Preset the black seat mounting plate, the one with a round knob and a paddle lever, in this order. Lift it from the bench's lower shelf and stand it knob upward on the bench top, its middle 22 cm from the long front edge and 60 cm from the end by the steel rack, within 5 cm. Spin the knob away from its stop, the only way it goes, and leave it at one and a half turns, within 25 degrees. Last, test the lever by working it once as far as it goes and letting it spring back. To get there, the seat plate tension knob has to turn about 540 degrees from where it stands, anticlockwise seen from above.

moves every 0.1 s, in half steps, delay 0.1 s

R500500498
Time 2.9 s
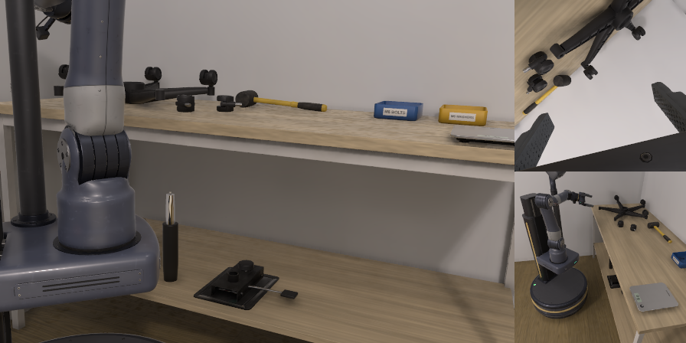C511 R400481588526531591418458538110e436450469

R500502498
R502510499e500510500
R502520500e500524500
R500530500e500534500
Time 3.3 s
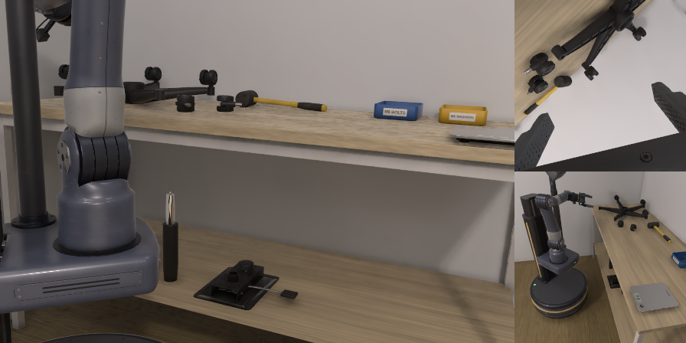C511 R400483588526531591418458538110e436450469

R500540498e500540500
R502548499e500542500
R502552499e500542500
R500544498e500540500
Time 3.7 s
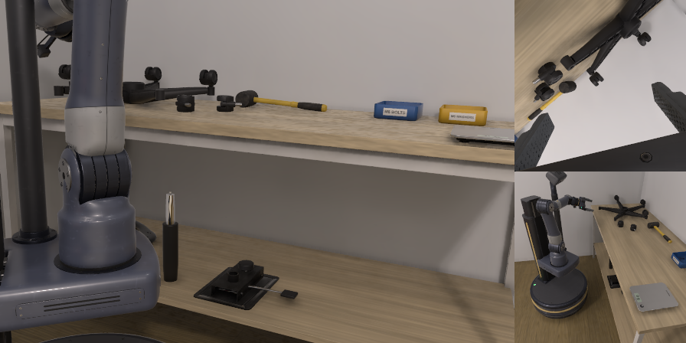C511 R400493588526531591418458538110e436459469

R500540498e500540500
R500536500e500540500
R500538500e500540500
R502540499e500540500
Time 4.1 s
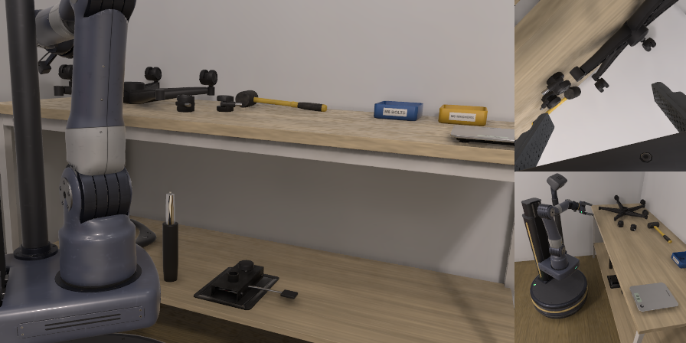C511 R400502588526531591418458538110e436468469

R502540499e500540500
R500538498e500540500
R500536498e500540500
R500538498e500540500
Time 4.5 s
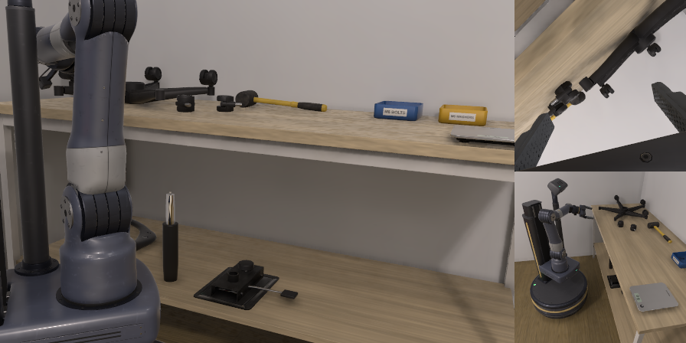C511 R400511588526531591418458538110e436476469

R502538500e500540500
R502540500e500542500
R500540498e500542500
R500540498e500542500
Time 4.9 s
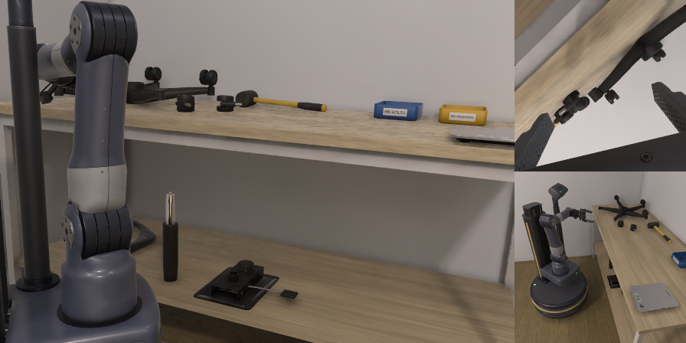C511 R400520588526531591418458538110e436485469

R500540498e500540500
R502538499e500540500
R502538500e500540500
R500532500e500540500
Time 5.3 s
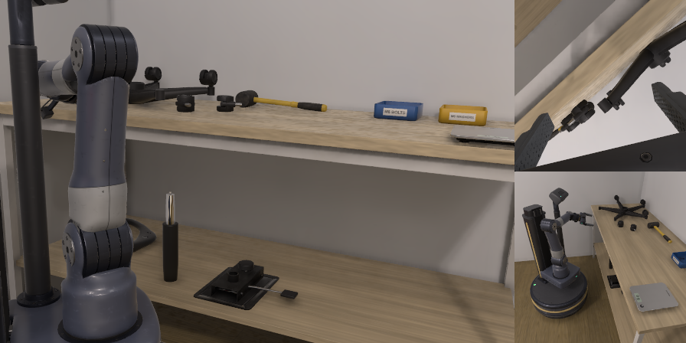C511 R400529588526531591418458538110e436494469

R500522498e500536498
R500510498e502520499
hold
hold
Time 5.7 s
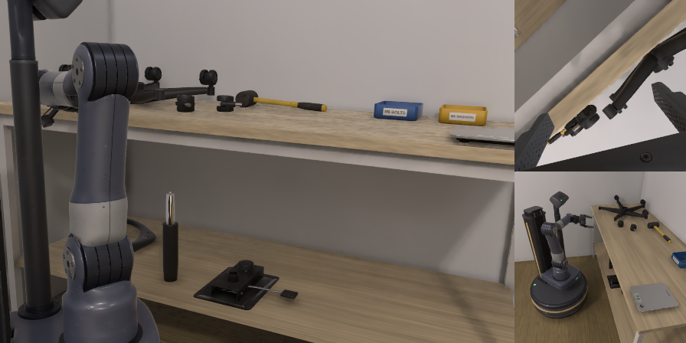C511 R400533588526531591418458538110e436502469

hold
hold
R513522489495502511500
R526548477492506525500
R536574467489512538500
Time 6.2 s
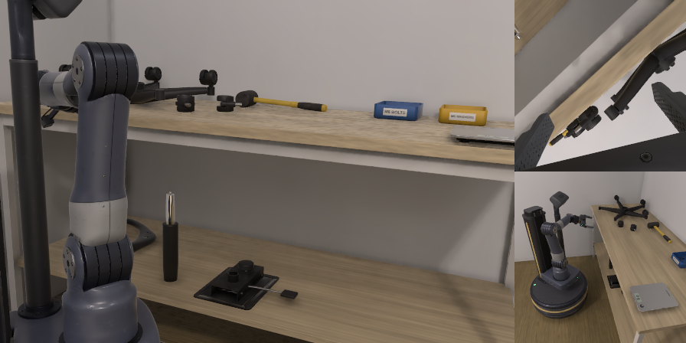C511 R401535587526533591419456539110e437502468

R543594459484516550500
R548602454485518554500
R547600456487522555500
R548598464490526553500
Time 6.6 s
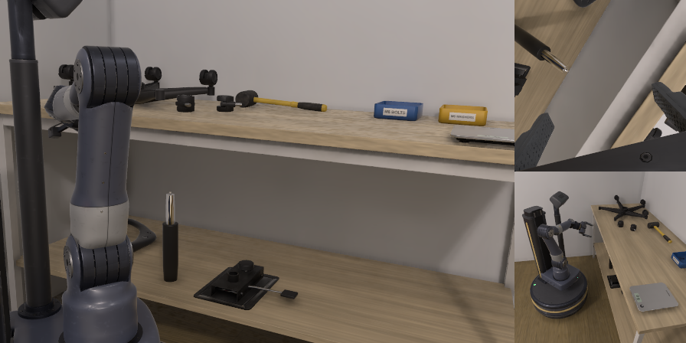C511 R410554579521550584443436552110e440504459

R550592473492528552500
R555586486496532551500
R560576500499534549500
R563572511501536548500
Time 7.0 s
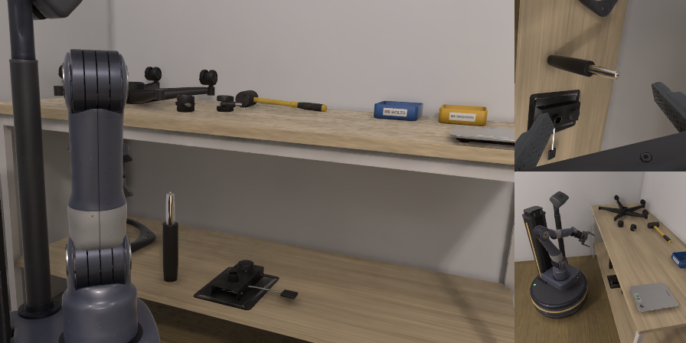C511 R421574572516562577485424564110e436505453

R566566518504538546500
R567564522505540546500
R568562524506540545500
R570564525506540545500
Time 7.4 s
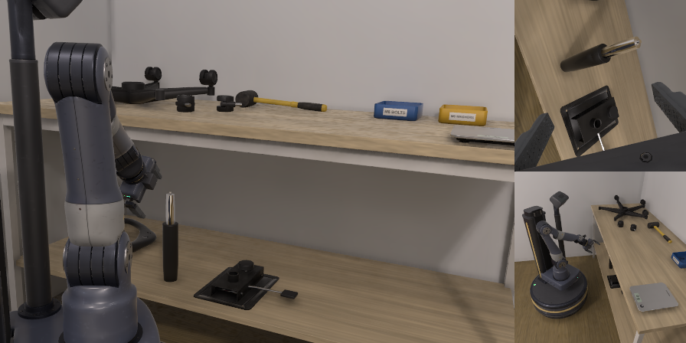C511 R435590576514566574531426559110e427502464

R570564525508540543500
R570564525509540541500
R570564525509542539500
R572566525509544539500
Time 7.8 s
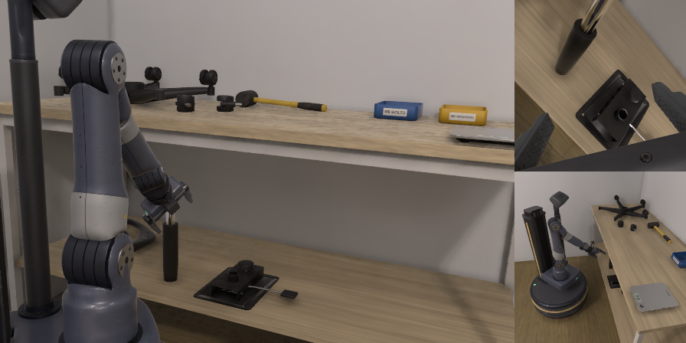C511 R449605581514566573570441540110e428500486

R573570523511544540500
R575574524512544538500
R570574525512544536500
R572580527512546536500
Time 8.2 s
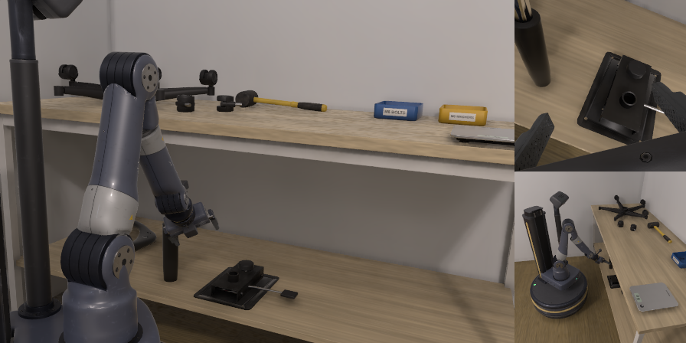C511 R465620587519566573593464508110e439506509

R571584529513548534500
R564582532514542530500
R556578534512536526500
R540560530508524516500
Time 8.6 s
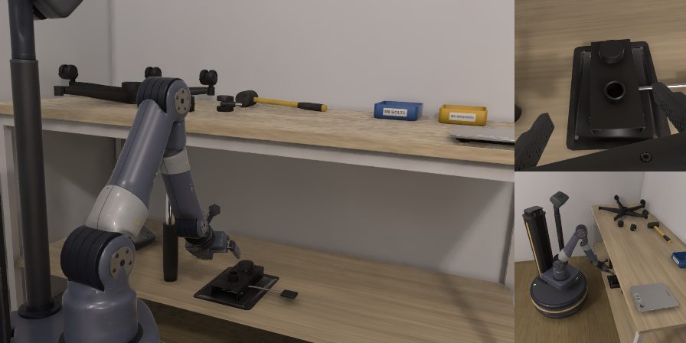C511 R480638594527565571596490472110e452519530

R524534522504512507500
R510514511
hold
R500498500502500500500
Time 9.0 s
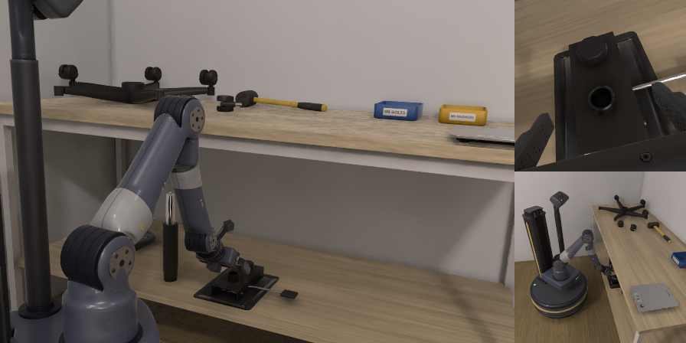C511 R486648599530564570592500460110e458528538

hold
hold
R498498500
hold
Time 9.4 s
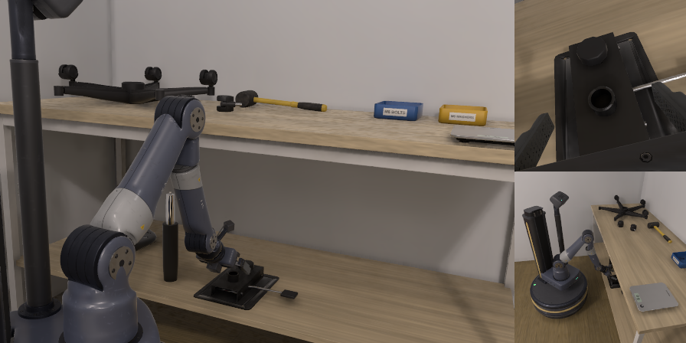C511 R486648599530564571592500460110e458528538

R501504504
R507516514
R512532527498500500500
R517544541498502500500
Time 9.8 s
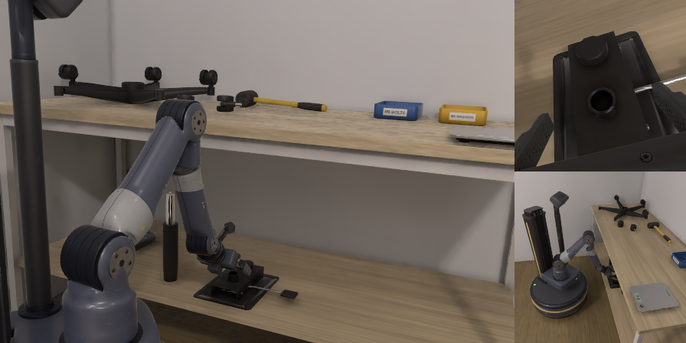C511 R487650601530564570592500460110e459530540

R520548546
R519542543
R516534539
R513528532
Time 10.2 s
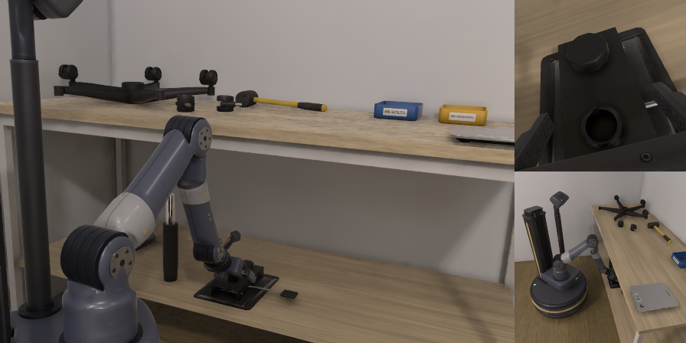C511 R492661611531565570591500460110e461540548

R511522525
R507514516
R504508509
hold
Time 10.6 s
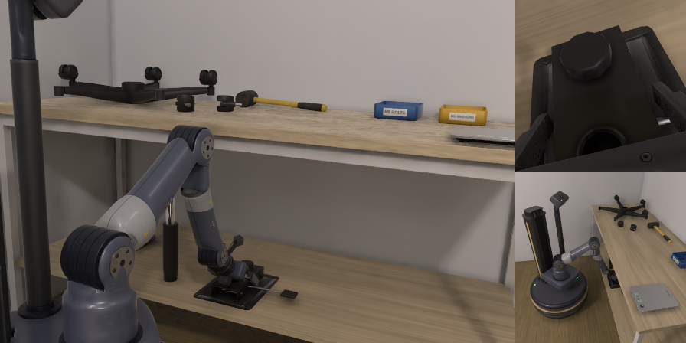C511 R494665616531565570591500460110e463546551

hold
R499498498500500500460
R500498500500500500460
R500498500500500500460
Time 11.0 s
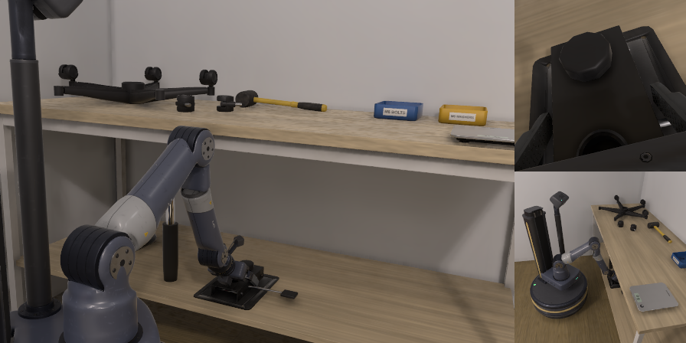C511 R494666616531565570591499460103e463547552

R500498498500500500460
R498498500500500500460
R498498500500500500490
R498498500500500500490
R498498500500500500490
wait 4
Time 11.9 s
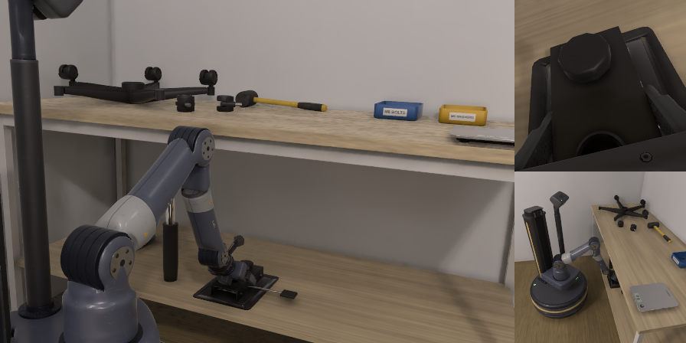C511 R494666616531565570591500460090e463547552

R500482498
R503464495
R513438478502502499500
R523416456504504499500
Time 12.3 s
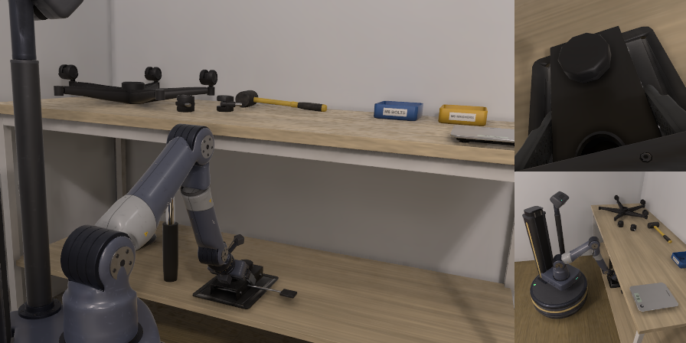C511 R494664615531566569591500460090e463545550

R529412437502506500500
R535414430502508499500
R535420428502510499500
R535416428502510499500
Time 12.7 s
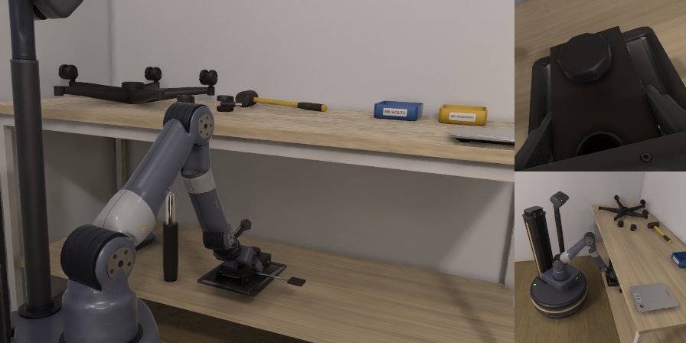C511 R499647603533565568590501456090e463530537

R533418430502512499500
R534418426502514499500
R532418425502514499500
R530418425502516499500
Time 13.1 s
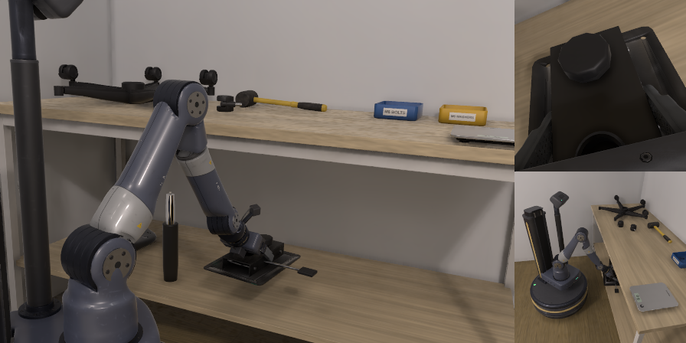C511 R507631588539565565585501448090e460517521

R530418423500518498500
R529420422500520498500
R526420418502524499500
R524424417502526500500
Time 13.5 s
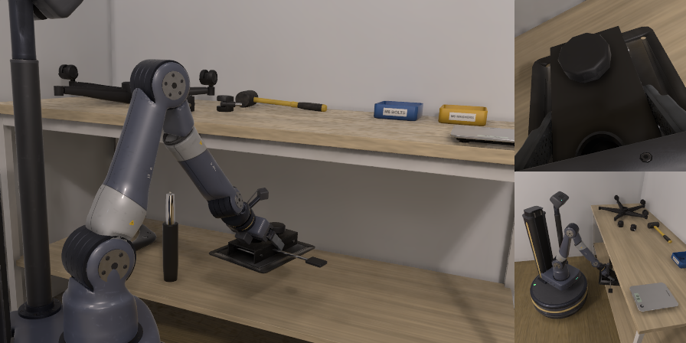C511 R513616571547566559578501437090e451507504

R522426415500528500500
R521428412500532498500
R515434417502534499500
R512442421500534500500
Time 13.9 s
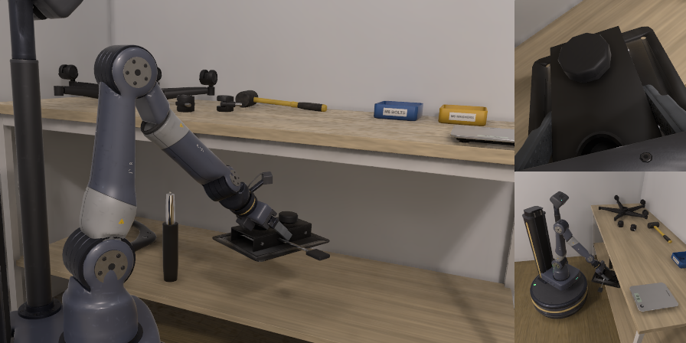C511 R517602553558566547562501422090e438501489

R509450426500534498500
R508456430500534498500
R505464433500536498500
R502470439500534498500
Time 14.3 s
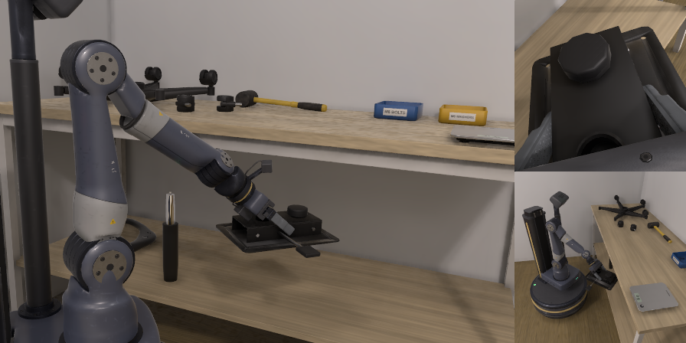C511 R520592537568566530540501408090e426500480

R501474443500534498500
R499478444500534498500
R498482448499532498500
R496484448499534498500
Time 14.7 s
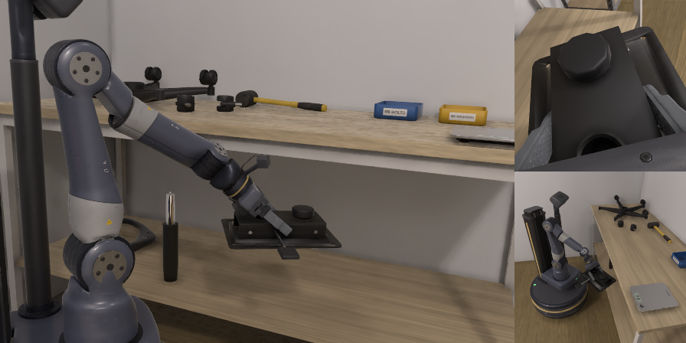C511 R520588524574566511514501401090e421500476

R495486450500534498500
R495488452500534498500
R494490455499532498500
R493490459496530499500
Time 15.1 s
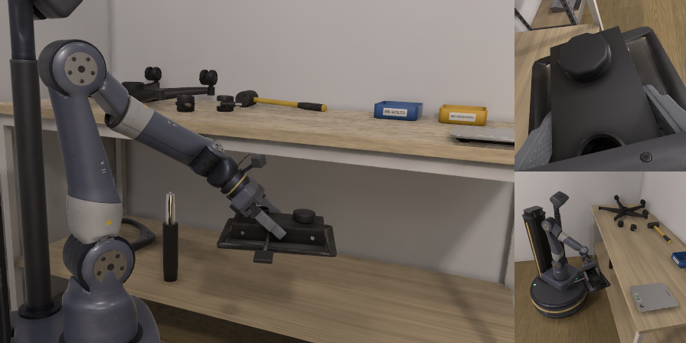C511 R519586513575565491487501401090e420501475

R495492470498522500500
R498494483499512498500
R498494491499506498500
hold
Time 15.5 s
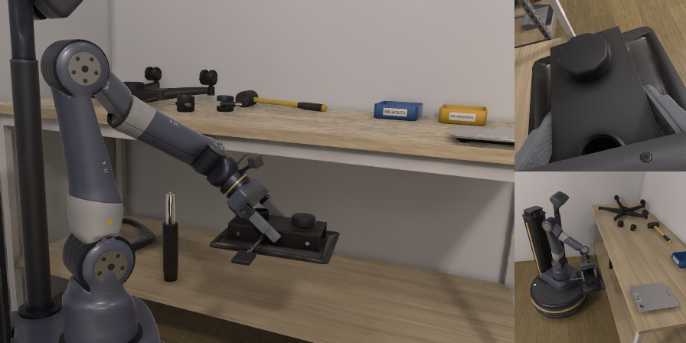C511 R519586506573565477470500405090e421500476

hold
R500492502
R500488502
R498482500e497490497
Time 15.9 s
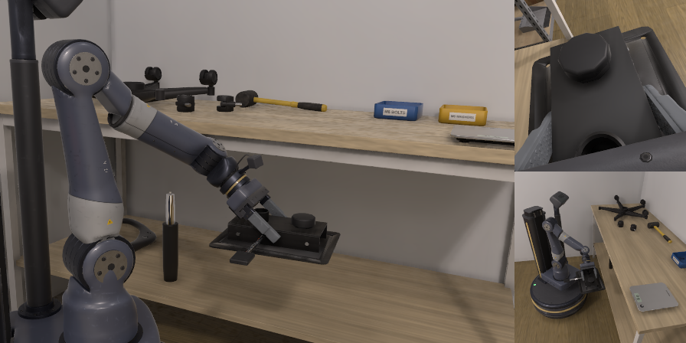C511 R519586506573565476469500405090e421500476

R498474500e499480498
R498468500e499472498
R498464500e499468498
R498456500e497462497
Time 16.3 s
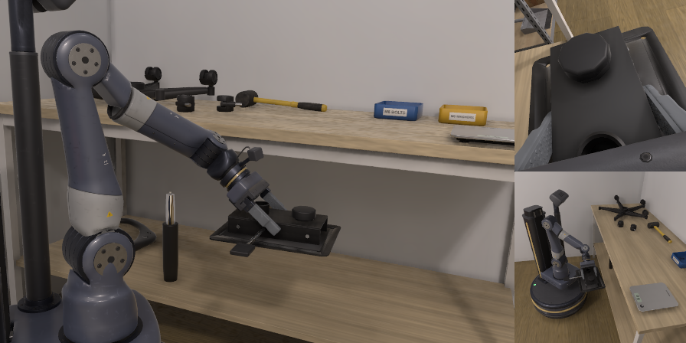C511 R519581506573565476469500405090e421497476

R498448500e495460497
R498442500e493460494
R498446500e495460495
R498452500e497460497
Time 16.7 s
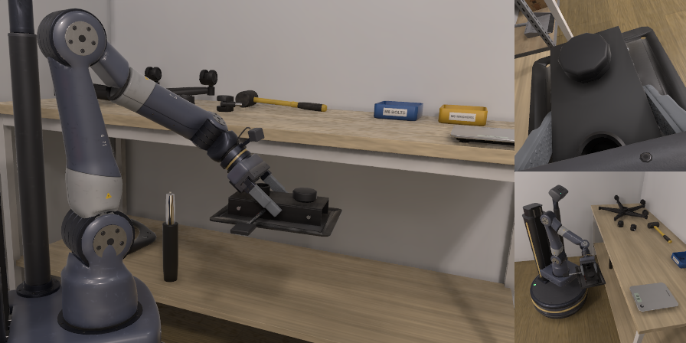C511 R519570506573565476469500405090e420488475

R498454500e499460498
R498454500e499460498
R498454500e499460498
R498452500e499460498
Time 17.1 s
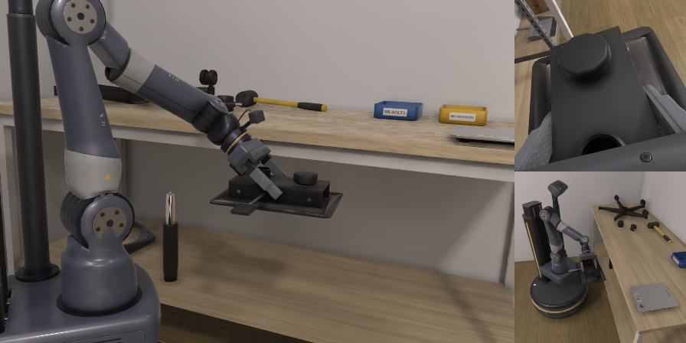C511 R519561506573564476469500405090e420479475

R498454500e499460498
R498452500e499460498
R499456498e499460498
R499456498e498460500
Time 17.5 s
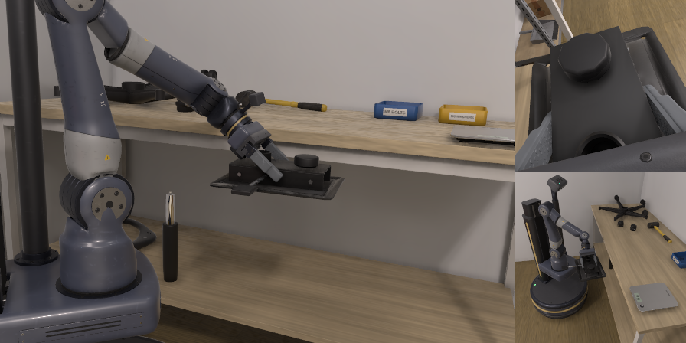C511 R519552506573564476469500405090e420470475

R498452500e499460498
R498452500e499460498
R498454500e498460500
R498452500e499460498
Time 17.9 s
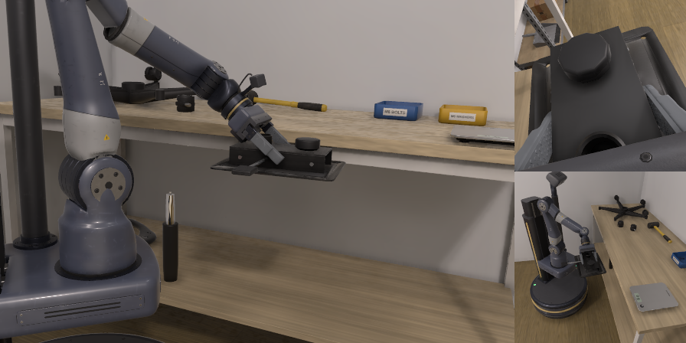C511 R519543506573565476469500405090e420461475

R498452500e499460498
R498454500e498460500
R498454500e499460498
R498454500e499460498
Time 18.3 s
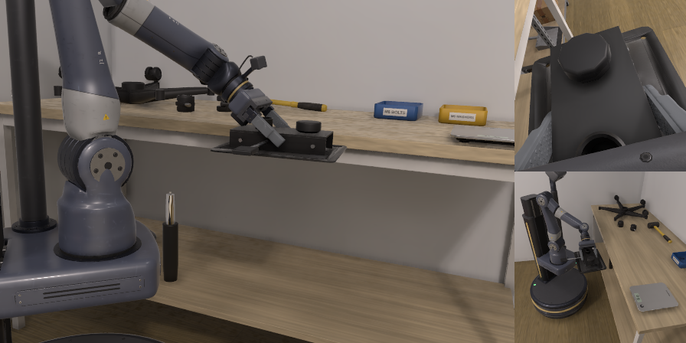C511 R519534506573564476469500405090e420452475

R498452500e499460498
R498452500e499460498
R498452500e499460498
R498452500e499460498
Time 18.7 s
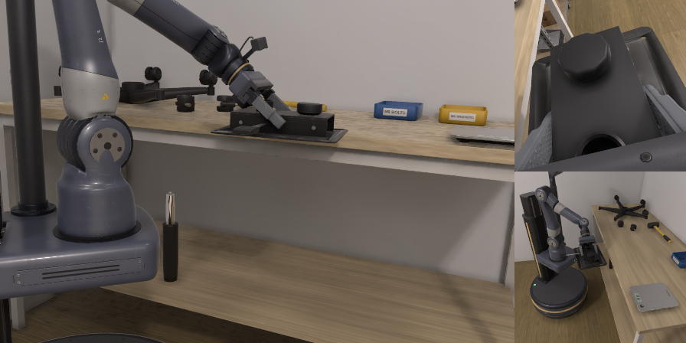C511 R519525506573565476469500405090e420443475

R498454500e499460498
R498456500e498460500
R499454498e498458500
R499454498e499458498
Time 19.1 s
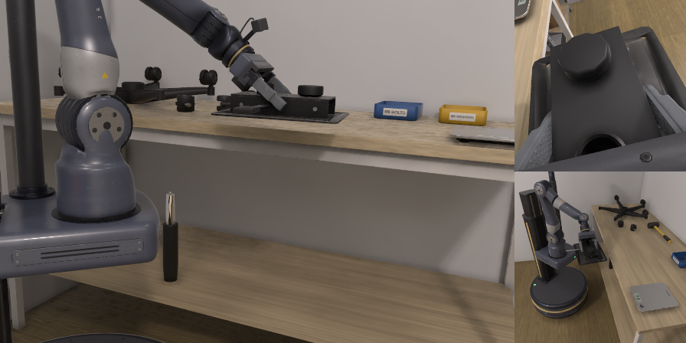C511 R519516506573564476469500405090e420434475

R498450500e497458497
R498454500e499460498
R498454500e499460498
R498458500e500460500
